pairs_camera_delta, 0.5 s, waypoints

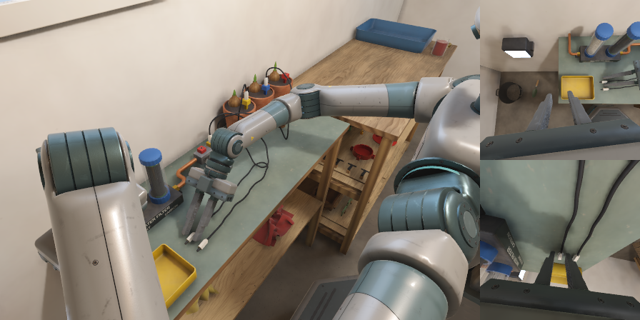R -128 196 808, -37 93 3, 85 35 -40, 26. L -217 167 485, -27 62 74, 50 -56 66, 39. Base. Camera 691, 0 -76 -65

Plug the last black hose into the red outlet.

R: position x=+0 y=+1 z=+1 rotation rx=+0.1 ry=+0.1 rz=+0.0 grip=-26 | L: position x=+0 y=+0 z=+0 | base forward=+0 left=+0 turn_left=+0.0
